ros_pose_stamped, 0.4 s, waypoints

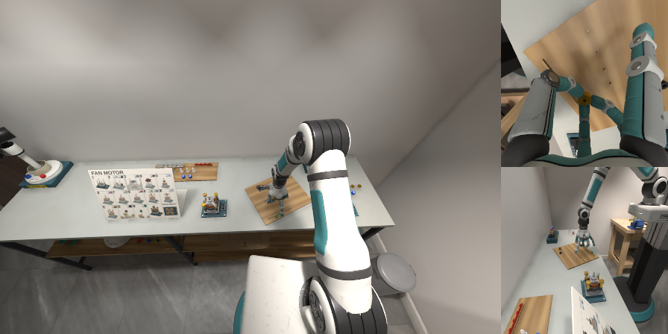R 540 117 927, 0 -1 -100, 67 -74 1, 16, tips 0 -15 132, 100 -33 140, 9 13 132, -10 13 132, -90 -29 145. Base. Camera 20 197 1808, 64 8 -76, 12 -99 0
pose: {position: {x: 0.5404, y: 0.1168, z: 0.9274}, orientation: {x: 0.934, y: 0.359, z: 0.000, w: 0.003}}
gripper: {position: 0.0159}
thumb: {thumb_x: 0.0000, thumb_y: -0.0154, thumb_z: 0.1319}
index: {index_x: 0.0996, index_y: -0.0327, index_z: 0.1401}
middle: {middle_x: 0.0093, middle_y: 0.0131, middle_z: 0.1323}
ring: {ring_x: -0.0098, ring_y: 0.0130, ring_z: 0.1321}
little: {little_x: -0.0898, little_y: -0.0292, little_z: 0.1446}
base: {forward: 0.0000, left: 0.0000, turn_left: 0.000}

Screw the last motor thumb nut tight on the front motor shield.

pose: {position: {x: 0.5148, y: 0.2105, z: 0.9479}, orientation: {x: 0.956, y: 0.293, z: 0.000, w: -0.001}}
gripper: {position: 0.0011}
thumb: {thumb_x: 0.0000, thumb_y: -0.0089, thumb_z: 0.1275}
index: {index_x: 0.0999, index_y: -0.0329, index_z: 0.1403}
middle: {middle_x: 0.0062, middle_y: 0.0082, middle_z: 0.1290}
ring: {ring_x: -0.0059, ring_y: 0.0085, ring_z: 0.1290}
little: {little_x: -0.0892, little_y: -0.0288, little_z: 0.1446}
base: {forward: -0.0001, left: 0.0000, turn_left: 0.000}
